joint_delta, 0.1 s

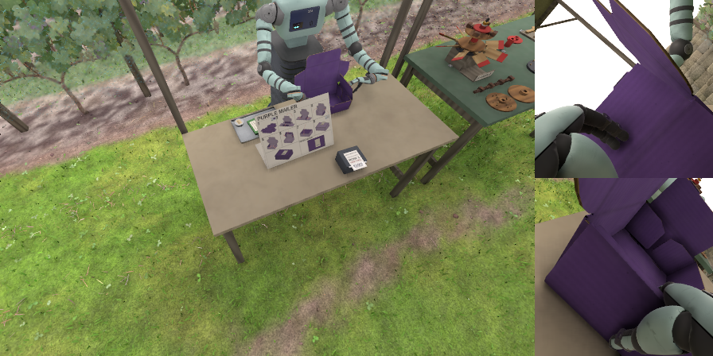R joints 45 23 -21 69 99 -97 -38, 531 -117 800, 2 2 -100, 0 100 2, 4, tips 12 43 104, 18 58 105, 4 60 104. L joints 34 22 7 64 136 -111 -50, 510 184 865, 7 -70 -71, -7 71 -71, 64, tips 13 0 104, 18 -77 106, 3 -77 105. Torso joints 248. Base. Camera 1645 -672 1964, -51 12 -85, 29 96 -3

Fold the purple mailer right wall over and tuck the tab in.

R497492492488479510493496t504529484i499482494m500494498 L516468481499466523491499t500500500i499500499m500500500 T499 B500500500
